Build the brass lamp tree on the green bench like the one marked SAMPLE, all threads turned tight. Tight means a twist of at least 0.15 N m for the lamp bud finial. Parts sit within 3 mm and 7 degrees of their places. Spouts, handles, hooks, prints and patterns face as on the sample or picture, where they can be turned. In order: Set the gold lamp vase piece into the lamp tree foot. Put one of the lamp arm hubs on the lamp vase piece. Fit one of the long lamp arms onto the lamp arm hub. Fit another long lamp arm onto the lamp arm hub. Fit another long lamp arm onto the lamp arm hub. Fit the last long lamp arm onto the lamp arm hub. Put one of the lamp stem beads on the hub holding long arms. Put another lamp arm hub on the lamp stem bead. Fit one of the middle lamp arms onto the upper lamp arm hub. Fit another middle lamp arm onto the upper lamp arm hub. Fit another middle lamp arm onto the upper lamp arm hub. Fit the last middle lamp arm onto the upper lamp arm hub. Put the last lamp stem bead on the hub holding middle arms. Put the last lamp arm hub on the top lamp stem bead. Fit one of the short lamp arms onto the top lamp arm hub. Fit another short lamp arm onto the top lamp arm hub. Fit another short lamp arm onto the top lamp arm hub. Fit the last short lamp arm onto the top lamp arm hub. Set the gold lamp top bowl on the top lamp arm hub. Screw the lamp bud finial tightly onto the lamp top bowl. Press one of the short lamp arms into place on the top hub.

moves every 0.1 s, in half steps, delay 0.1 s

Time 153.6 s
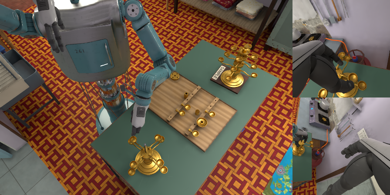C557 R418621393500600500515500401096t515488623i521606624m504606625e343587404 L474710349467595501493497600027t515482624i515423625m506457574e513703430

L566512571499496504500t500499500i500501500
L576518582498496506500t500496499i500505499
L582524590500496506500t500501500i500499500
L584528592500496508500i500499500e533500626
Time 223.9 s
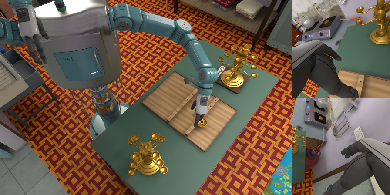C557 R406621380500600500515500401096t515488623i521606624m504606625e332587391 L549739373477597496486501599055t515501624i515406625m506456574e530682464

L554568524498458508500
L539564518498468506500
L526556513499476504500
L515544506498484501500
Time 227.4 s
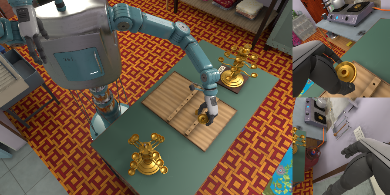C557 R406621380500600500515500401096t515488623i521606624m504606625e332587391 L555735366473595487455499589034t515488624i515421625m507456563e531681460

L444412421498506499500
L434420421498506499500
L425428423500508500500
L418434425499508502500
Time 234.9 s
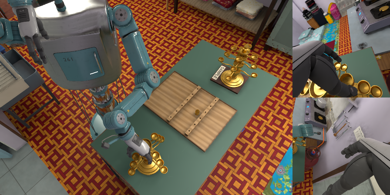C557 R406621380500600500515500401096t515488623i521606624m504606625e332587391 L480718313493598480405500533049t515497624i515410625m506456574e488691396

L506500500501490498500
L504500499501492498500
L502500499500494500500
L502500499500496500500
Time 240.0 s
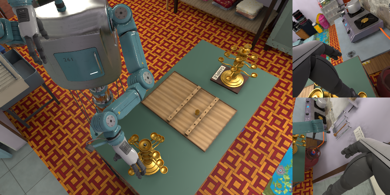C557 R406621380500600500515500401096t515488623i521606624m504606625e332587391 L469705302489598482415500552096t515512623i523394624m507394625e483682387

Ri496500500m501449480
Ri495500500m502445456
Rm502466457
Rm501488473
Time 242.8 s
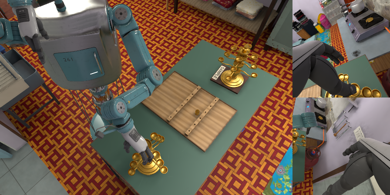C557 R406621380500600500515500401072t515488623i515605624m506543574e332587391 L482701316489598482415501552058t515489624i523416626m507414625e499687398

L585526592500498500500t500497500i500504500m500505500
L584532590502494501500t500499500i500501500m499500500
L579534587504488499500t500495500i500505500m500502500
L576536582504480499500t499500500i500501500m500501500
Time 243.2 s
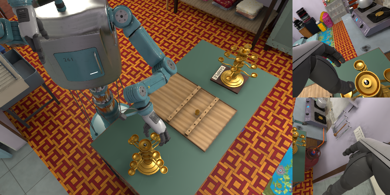C557 R406621380500600500515500401072t515488623i515605624m506543574e332587391 L500706335490598482413500550050t515486624i523421626m506420625e514692417

L576538582505474497500t500494499i500503499m500504499
L576542582507468498500t500501500i500499500m500501500e536500576
L578546582509464498500t500501500
L576550582509460498500
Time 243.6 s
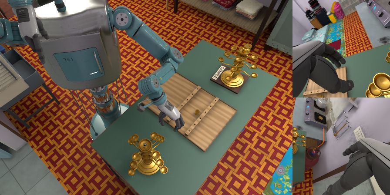C557 R406621380500600500515500401072t515488623i515605624m506543574e332587391 L516715352495598483405500531045t515483624i523423625m506423625e521693434

L576552582511458499500
L574554581511456499500
L574558579511456499500
L573562577511456499500
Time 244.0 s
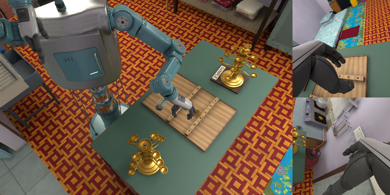C557 R406621380500600500515500401072t515488623i515605624m506543574e332587391 L532726369499599489400499501047t515484624i523422626m506422625e524694446

L571566576510458501500e502500542
L566572571508460500500e499500537
L561574566508464500500
L553574557508470502500
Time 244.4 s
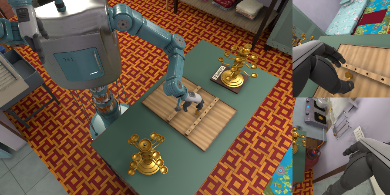C557 R406621380500600500515500401072t515488623i515605624m506543574e332587391 L547740385501600496404500471047t515484624i523422626m506422625e523694454

L544572546506476502500
L531568533504480501500
L521560522502486501500
L512548511500490500500
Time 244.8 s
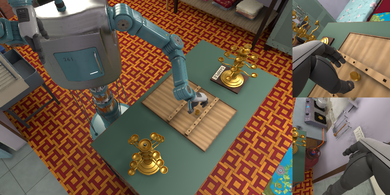C557 R406621380500600500515500401072t515488623i515605624m506543574e332587391 L556755394500600500411500455047t515484624i523422626m506422625e520698454

L505536505500494500500
L499520502
L500508500
hold
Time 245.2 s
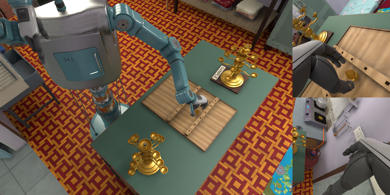C557 R406621380500600500515500401072t515488623i515605624m506543574e332587391 L557762395499600500412499452047t515484624i523422626m506422625e519700454

L500500500
hold
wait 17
L501518498t500495500i500505500m500505500
L502536499501498498500
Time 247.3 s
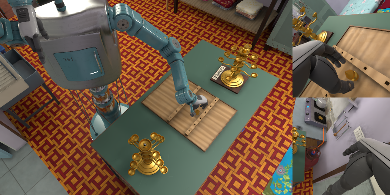C557 R406621380500600500515500401072t515488623i515605624m506543574e332587391 L557762395500600500412500452047t515484624i523422626m506422625e518700453

L501540498i500505500m500505500
L501528498t500496500i500506500m500505500
L500516500i500506500m500505500
Lt500497500i500506500m500505500
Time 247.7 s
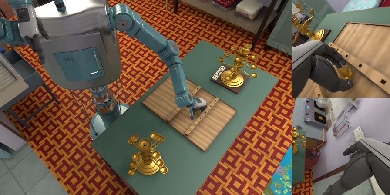C557 R406621380500600500515500401072t515488623i515605624m506543574e332587391 L557769395500600500413500451034t515479624i523430626m506429625e516702451

Lt500496500i500506500m500505500
Lt500496500i500506500m500505500
Lt500496500i500506500m500505500
Lt500496500i500506500m500505500
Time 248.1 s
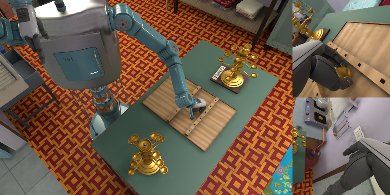C557 R406621380500600500515500401072t515488623i515605624m506543574e332587391 L557769395500600500413500451023t515475624i523437626m506435625e516702451

Lt500496500i500506500m500505500
Lt500496500i500503499m500505500
Lt500499500i500502499m500501500
Lt500493498i499504498m500502498
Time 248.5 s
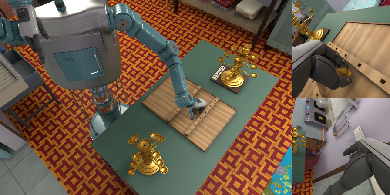C557 R406621380500600500515500401072t515488623i515605624m506543574e332587391 L557769395500600500413500451016t515472625i524442626m506440626e516702451

Lt501487496i499507498m500504497
Lt501484495i499508497m500507496
Lm500507497
Li498509497m499508497
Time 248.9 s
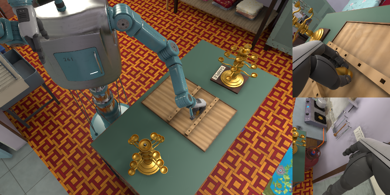C557 R406621380500600500515500401072t515488623i515605624m506543574e332587391 L557769395500600500413500451013t515470624i524443625m507440625e516702451

Lm499508497
hold
L500486500500502500500t502486496
L498468499500504500500
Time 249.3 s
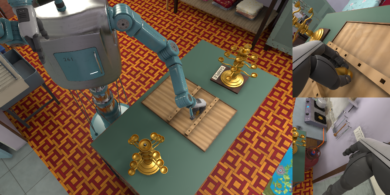C557 R406621380500600500515500401072t515488623i515605624m506543574e332587391 L557769395500600500413500452013t515470624i524443625m506440625e516702452

L495448497500508500500e523478514
L490432491500514500500
L480418480502520501500
L469412469502526501500
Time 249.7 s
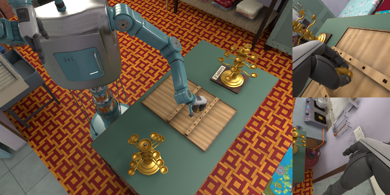C557 R406621380500600500515500401072t515488623i515605624m506543574e332587391 L556757394501600500409501459013t515470624i524443625m506440625e521697455

L455410457500532500500
L447412449500538500500
L439418441499542502500
L434424437499544502500e513480466
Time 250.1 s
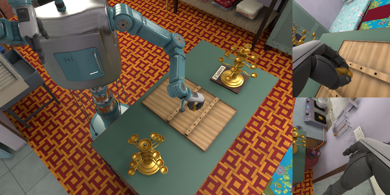C557 R406621380500600500515500401072t515488623i515605624m506543574e332587391 L546739384501600500402501482013t515470624i524443625m506440625e525693452

L430430434500548500500
L429434432500550500500
L427440429499550502500
L427444429499548502500
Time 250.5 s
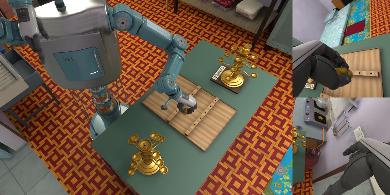C557 R406621380500600500515500401072t515488623i515605624m506543574e332587391 L531724371501600500401501517013t515470624i524443625m506440625e525690443

L424446428500548500500
L422448426500550500500
L420452426499548502500
L421456424499546502500
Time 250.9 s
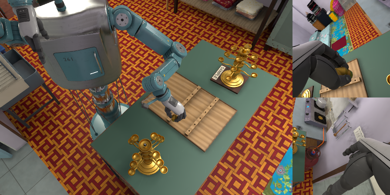C557 R406621380500600500515500401072t515488623i515605624m506543574e332587391 L515713355501600500414501551013t515470624i524443625m506440625e521690429

L423458424500542500500
L424462427500538500500
L429468432499532502500
L433474439499528502500e468486442
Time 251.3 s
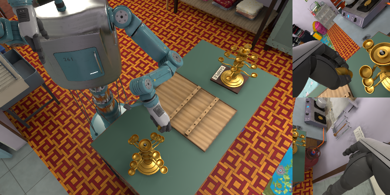C557 R406621380500600500515500401072t515488623i515605624m506543574e332587391 L498705340501600500432500574013t515470624i524443625m506440625e514688413

L443482448498522499500e471486451
L452490454498516499500e473490460
L465500466499510502500
L480512480
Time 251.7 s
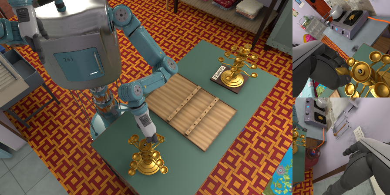C557 R406621380500600500515500401072t515488623i515605624m506543574e332587391 L487702329501600500444501583013t515470624i524443625m506440625e508686404

L491514494500502500500
hold
L500500500498500499500
hold
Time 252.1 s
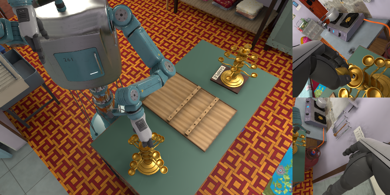C557 R406621380500600500515500401072t515488623i515605624m506543574e332587391 L485704328501600500445500584013t515470624i524443625m506440625e507687404

hold
hold
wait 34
L500504500496500499500
L498508499492500498500
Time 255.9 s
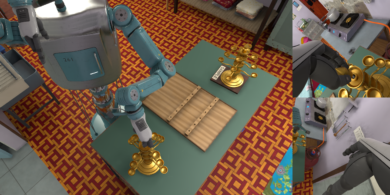C557 R406621380500600500515500401072t515488623i515605624m506543574e332587391 L485704327501600499445502583013t515470624i524443625m506440625e507687405

L498510499493500496500
L500510500
L500512500500500500500
L498512499
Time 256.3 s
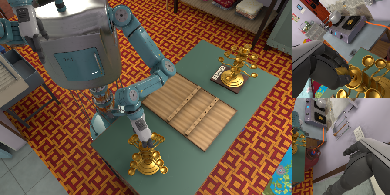C557 R406621380500600500515500401072t515488623i515605624m506543574e332587391 L485707327503600496445505583013t515470624i524443625m506440625e508689406

L498510499
hold
hold
hold
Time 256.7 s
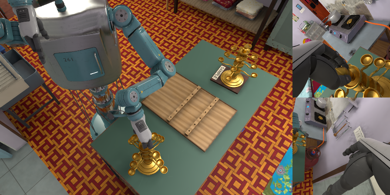C557 R406621380500600500515500401072t515488623i515605624m506543574e332587391 L485708327502600496445505583013t515470624i524443625m506440625e507689407

hold
hold
hold
hold
hold
hold
hold
hold
hold
hold
hold
hold
Li499507498m500508496
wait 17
Lt503486496i498508497m500509496
hold
hold
L498498499
hold
hold
hold
hold
hold
hold
hold
hold
hold
hold
L498498499500518500500
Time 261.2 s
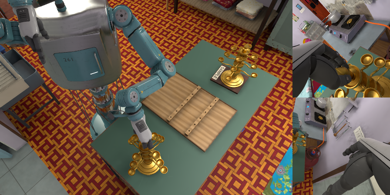C557 R406621380500600500515500401072t515488623i515605624m506543574e332587391 L485708327502600496445505583013t516470624i524443626m507440625e507689407

L498498499500540500500
L498498501500570500500t502487496i498507497m499508496
L499498502499594502500t502487497i498507498
L499498502499608502500
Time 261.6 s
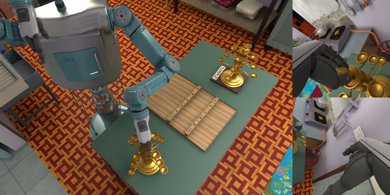C557 R406621380500600500515500401072t515488623i515605624m506543574e332587391 L485708327500600496488505599013t516470624i523443625m506440625e515687413

L501498502500610500500t501488497i499507498
L501498502500610500500m500507497
L502498501500610500500
L502498501500610500500
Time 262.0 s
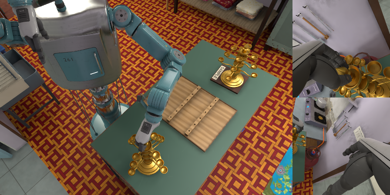C557 R406621380500600500515500401072t515488623i515605624m506543574e332587391 L485708327497600497563504578013t517470624i524443626m506440625e519681413

L502498501500610500500
L502500499500606500500
L502500499500600500500
L502498499500586500500
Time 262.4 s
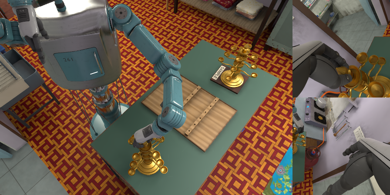C557 R406621380500600500515500401072t515488623i515605624m506543574e332587391 L485708328495600499599505514013t518470624i524442626m506441625e508672396

L502498499501568498500t498489497i498508497
L502498501501544498500
L502498501
hold
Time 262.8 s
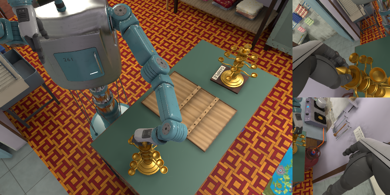C557 R406621380500600500515500401072t515488623i515605624m506543574e332587391 L485708328494600501598506480013t518469624i524442626m506440625e498663387

Lt497489497
hold
hold
hold
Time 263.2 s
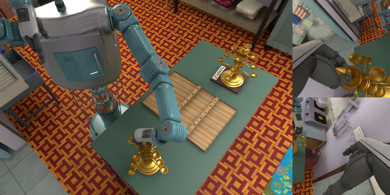C557 R406621380500600500515500401072t515488623i515605624m506543574e332587391 L485708328494600501598506480013t517469624i524442626m506440625e498663387

hold
Lt496490497
hold
hold
hold
